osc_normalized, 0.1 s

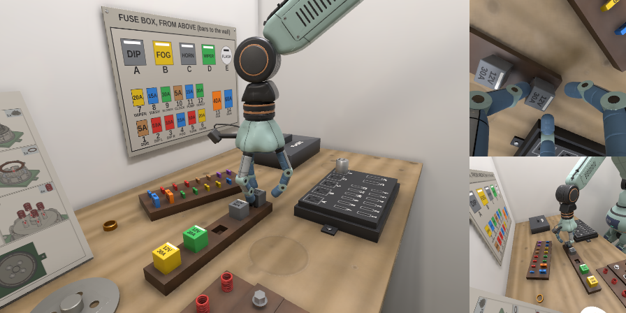R 532 248 47, 0 0 -100, 7 -100 0, 47, tips 0 -32 147, 27 16 146, -26 15 147. Base. Camera 228 626 282, 67 -67 -31, -72 -69 -4

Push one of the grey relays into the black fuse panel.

[0.000, 0.000, 0.000, 0.000, 0.000, 0.000, 0.40, 0.000, 0.000, 0.000, -0.007, -0.004, 0.000, 0.007, 0.000, 0.000, 0.000, 0.000, 0.000]
